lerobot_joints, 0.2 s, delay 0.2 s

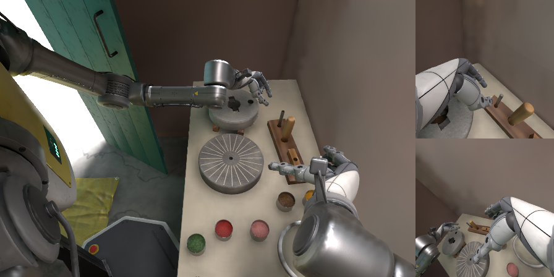R joints -4 56 15 121 -103 57 -117, 506 -297 1094, 21 82 -53, 93 -35 -16, 104, tips 9 -10 133, 25 112 135, 7 113 135, -11 113 131. L joints 33 12 -41 83 -5 -56 103, 753 12 890, 35 -58 -74, -85 -52 0, 16, tips 15 -28 134, 16 -72 135, 7 -47 80, -11 -43 71. Torso joints 790. Base. Camera 209 -418 1504, 34 52 -78, 81 -58 -4
{"right_j1.pos": -3.7, "right_j2.pos": 56.0, "right_j3.pos": 14.9, "right_j4.pos": 121.2, "right_j5.pos": -103.2, "right_j6.pos": 57.4, "right_j7.pos": -117.1, "right_grip.pos": 100, "right_thumb_x.pos": 8.8, "right_thumb_y.pos": -10.0, "right_thumb_z.pos": 133.1, "right_index_x.pos": 24.9, "right_index_y.pos": 112.2, "right_index_z.pos": 134.9, "right_middle_x.pos": 6.5, "right_middle_y.pos": 112.7, "right_middle_z.pos": 135.3, "right_ring_x.pos": -11.4, "right_ring_y.pos": 113.1, "right_ring_z.pos": 131.3, "left_j1.pos": 33.0, "left_j2.pos": 12.5, "left_j3.pos": -40.7, "left_j4.pos": 83.1, "left_j5.pos": -4.6, "left_j6.pos": -56.4, "left_j7.pos": 102.5, "left_grip.pos": 15, "left_thumb_x.pos": 14.8, "left_thumb_y.pos": -27.6, "left_thumb_z.pos": 134.0, "left_index_x.pos": 16.4, "left_index_y.pos": -72.3, "left_index_z.pos": 135.0, "left_middle_x.pos": 6.7, "left_middle_y.pos": -47.2, "left_middle_z.pos": 80.2, "left_ring_x.pos": -11.0, "left_ring_y.pos": -43.1, "left_ring_z.pos": 71.0, "t1.pos": 789.6, "forward.pos": 0.0, "left.pos": 0.0, "turn_left.pos": 0.0}

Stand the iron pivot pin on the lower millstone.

{"right_j1.pos": -3.7, "right_j2.pos": 56.0, "right_j3.pos": 14.9, "right_j4.pos": 121.3, "right_j5.pos": -103.1, "right_j6.pos": 57.4, "right_j7.pos": -117.1, "right_grip.pos": 100, "right_thumb_x.pos": 8.8, "right_thumb_y.pos": -9.9, "right_thumb_z.pos": 133.1, "right_index_x.pos": 24.9, "right_index_y.pos": 112.2, "right_index_z.pos": 134.9, "right_middle_x.pos": 6.5, "right_middle_y.pos": 112.7, "right_middle_z.pos": 135.4, "right_ring_x.pos": -11.4, "right_ring_y.pos": 113.0, "right_ring_z.pos": 131.4, "left_j1.pos": 36.1, "left_j2.pos": 12.5, "left_j3.pos": -43.7, "left_j4.pos": 78.3, "left_j5.pos": -2.8, "left_j6.pos": -53.3, "left_j7.pos": 104.1, "left_grip.pos": 18, "left_thumb_x.pos": 14.9, "left_thumb_y.pos": -25.7, "left_thumb_z.pos": 134.5, "left_index_x.pos": 15.5, "left_index_y.pos": -74.7, "left_index_z.pos": 135.5, "left_middle_x.pos": 6.6, "left_middle_y.pos": -47.3, "left_middle_z.pos": 81.0, "left_ring_x.pos": -11.0, "left_ring_y.pos": -42.8, "left_ring_z.pos": 71.1, "t1.pos": 789.3, "forward.pos": 0.1, "left.pos": 0.0, "turn_left.pos": 0.0}
